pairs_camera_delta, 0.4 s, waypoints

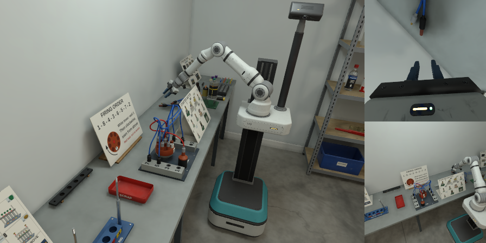R -139 -219 2106, -68 55 49, 35 82 -45, 30. Base. Camera 1716, 6 -89 -45

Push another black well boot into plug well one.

position x=+26 y=+19 z=+101 rotation rx=-27.7 ry=+1.8 rz=+9.4
